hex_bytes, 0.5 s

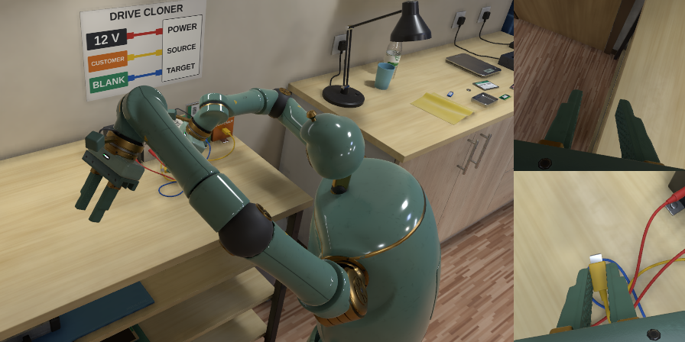R -142 853 1209, -51 85 -15, -30 -1 95, 16. L -235 646 754, -39 82 -42, -73 0 69, 36. Base. Camera 938, 7 57 82, 99 -12 0

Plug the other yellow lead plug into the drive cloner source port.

758A057945947F7BEDFFF800800800800800800ACA800800800
